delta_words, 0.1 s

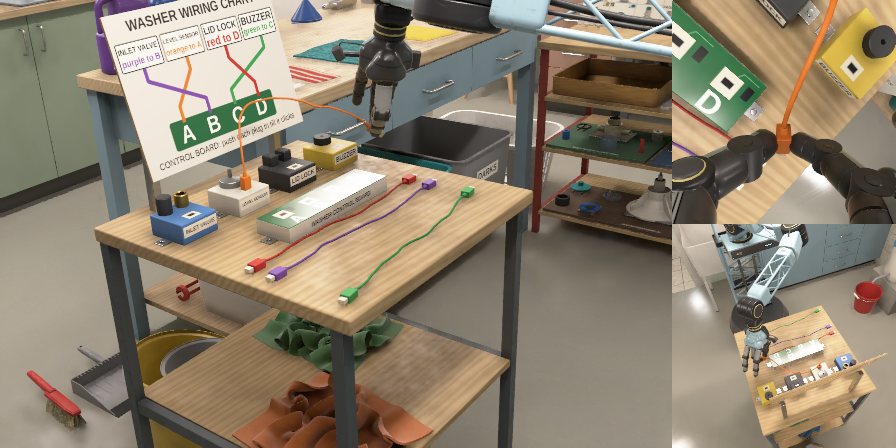R 53 495 1571, -16 97 18, -3 -18 98, 8, tips 0 -17 176, 30 98 174, 0 14 178, -30 99 174. Base. Camera 619, -2 41 91, 100 5 0

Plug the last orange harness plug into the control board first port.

R left 11 up 5 near 25 tipnear 1 cw 8 tipleft 12 close 8t500505498i500499500m500492497r500500500 B500500500
